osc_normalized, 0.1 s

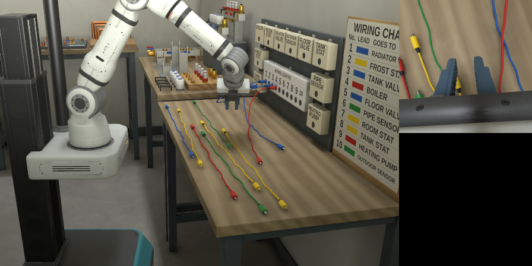R 569 32 99, 3 57 -82, 100 -7 -1, 23. Base. Camera 417 -1463 526, 2 94 -33, 100 -2 0

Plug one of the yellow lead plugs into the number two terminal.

[-0.037, -0.053, -0.053, -0.002, 0.005, 0.088, 0.59, 0.000, 0.000, 0.000]
